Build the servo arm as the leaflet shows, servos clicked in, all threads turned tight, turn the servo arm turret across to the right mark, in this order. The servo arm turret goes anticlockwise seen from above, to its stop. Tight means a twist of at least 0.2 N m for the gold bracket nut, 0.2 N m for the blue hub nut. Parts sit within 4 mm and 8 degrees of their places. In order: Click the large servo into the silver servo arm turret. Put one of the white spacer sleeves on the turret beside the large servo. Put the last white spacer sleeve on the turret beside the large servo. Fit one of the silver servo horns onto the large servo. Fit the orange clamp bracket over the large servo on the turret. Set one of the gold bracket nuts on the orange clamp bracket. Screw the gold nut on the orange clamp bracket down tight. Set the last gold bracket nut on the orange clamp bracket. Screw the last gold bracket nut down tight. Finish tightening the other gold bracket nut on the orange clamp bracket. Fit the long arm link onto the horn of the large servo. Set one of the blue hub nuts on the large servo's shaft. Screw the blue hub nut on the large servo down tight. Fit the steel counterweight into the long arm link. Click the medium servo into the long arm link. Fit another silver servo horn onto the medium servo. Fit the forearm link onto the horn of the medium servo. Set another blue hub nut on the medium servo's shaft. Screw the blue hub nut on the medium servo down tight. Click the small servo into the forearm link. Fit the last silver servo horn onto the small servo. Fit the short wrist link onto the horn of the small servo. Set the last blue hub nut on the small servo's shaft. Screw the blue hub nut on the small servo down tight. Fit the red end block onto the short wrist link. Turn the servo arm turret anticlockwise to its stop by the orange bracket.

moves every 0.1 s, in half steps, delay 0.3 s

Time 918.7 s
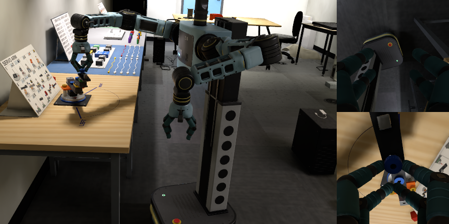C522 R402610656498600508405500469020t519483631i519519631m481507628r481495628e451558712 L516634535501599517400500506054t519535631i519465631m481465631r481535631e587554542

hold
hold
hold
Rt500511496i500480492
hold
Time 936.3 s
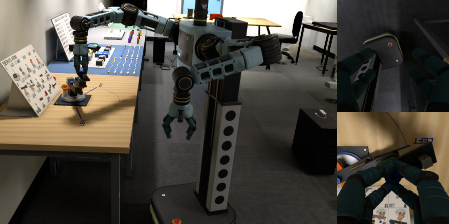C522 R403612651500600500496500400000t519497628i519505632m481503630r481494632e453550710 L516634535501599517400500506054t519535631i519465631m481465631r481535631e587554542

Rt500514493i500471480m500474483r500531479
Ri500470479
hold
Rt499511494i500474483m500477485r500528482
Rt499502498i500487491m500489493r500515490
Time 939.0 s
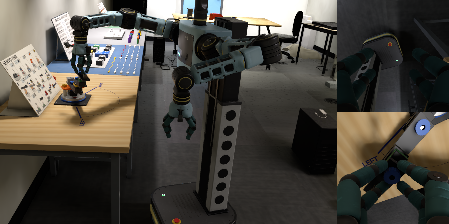C522 R403612651500600500530500596013t519486632i519514631m481514631r481486631e451556711 L516634535501599517400500506054t519535631i519465631m481465631r481535631e587554542

R501498503499356502500
R501498503500354500500
R503498504502364501500
R503500504500382500500e499502497
R501500503500414500500
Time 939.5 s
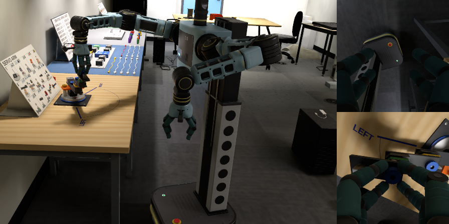C522 R403612651500600500442500582013t519486632i519514631m481514631r481486631e451558712 L516634535501599517400500506054t519535631i519465631m481465631r481535631e587554542

R501500503500450500500
hold
hold
hold
hold
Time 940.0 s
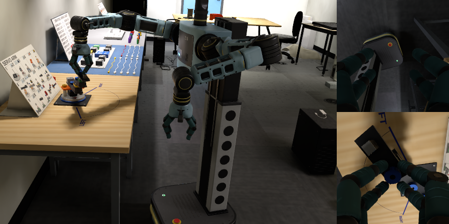C522 R403612651500600500400500509013t519486632i519514631m481514631r481486631e451559712 L516634535501599517400500506054t519535631i519465631m481465631r481535631e587554542

Rt500506500i500495500m500495500r500506500
R503498504
Rt500506500i500495500m500495500r500506500
Rt500506500i500495500m500495500r500506500
R501498503500504500500i500495500m500495500
R501498503500526500500t500502499i500499500m500499500r500502500
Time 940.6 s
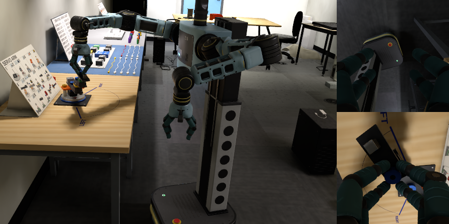C522 R403612651500600500400500506005t519490632i519511631m481511631r481490631e451559712 L516634535501599517400500506054t519535631i519465631m481465631r481535631e587554542

R501498503498556499500t500509495i500487494m500488494r500513493
R503500504498592499500t500516491i500478488m500479488r500522487
R503500504498620499500t500520489i500472483m500472483r500528482
R503498504500636500500t500519488i500472481m500469479r500530479
R503498504500642500500t500521486i500469477m500467476r500533476
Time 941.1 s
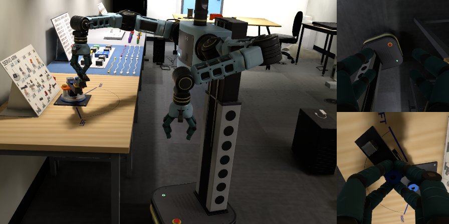C522 R403612651500600500402500518000t519494631i519507631m481507631r481494631e451559711 L516634535501599517400500506054t519535631i519465631m481465631r481535631e587554542

R501498503500644500500t499523485i500466474m500466474r500533474e503488495
R501498503500644500500t499524483i500465471m500465471r500535471
R501498503500646500500
R503500504500646500500
R503500504500646500500
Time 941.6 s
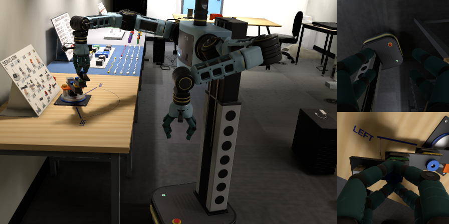C522 R403612651500600500454500589000t519497630i519504630m481504630r481498630e451558712 L516634535501599517400500506054t519535631i519465631m481465631r481535631e587554542

R502498505500644500500t499523484
R502498505500644500500m500464471
R503498504500644500500r500533472
R501500503500646500500
R501500503500646500500e504488493
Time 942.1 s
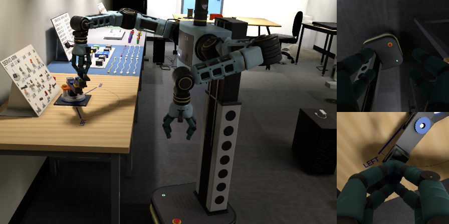C522 R403612651500600500552500585000t519498629i519505630m481505630r481499630e451556711 L516634535501599517400500506054t519535631i519465631m481465631r481535631e587555542

R501498503500646500500
R503498504500644500500
R503498504498644499500
R504498502498644499500t500522485m500462469
R502498501498646499500r500531474
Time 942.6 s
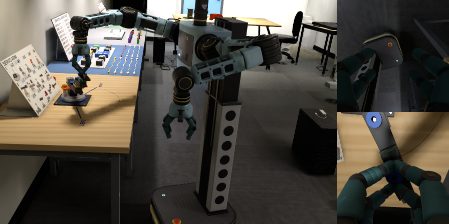C522 R403612651500600500600500500000t519498629i519507631m481506631r481499629e452554711 L516634535501599517400500506054t519535631i519465631m481465631r481535631e587554542

R502498501500646500500
R502498501500646500500
R502498501500642500500e507484492
R503498499500626500500
R504498500500604500500
